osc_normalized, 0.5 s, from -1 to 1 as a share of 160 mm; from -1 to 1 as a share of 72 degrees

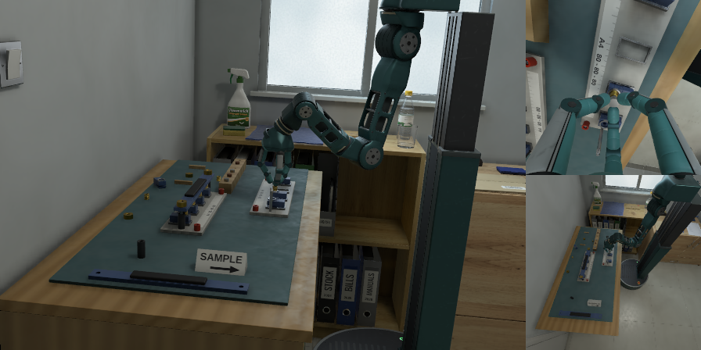R 413 121 932, 2 0 -100, -96 26 -2, 13, tips 0 -14 152, 14 8 152, -13 7 152. Base. Camera 302 1755 1409, 9 -96 -27, -99 -10 5

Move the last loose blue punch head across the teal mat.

[0.016, 0.001, 0.162, 0.006, -0.013, -0.035, 0.45, 0.000, -0.101, 0.006, 0.083, 0.052, 0.006, -0.083, 0.052, 0.006, 0.000, 0.000, 0.000]
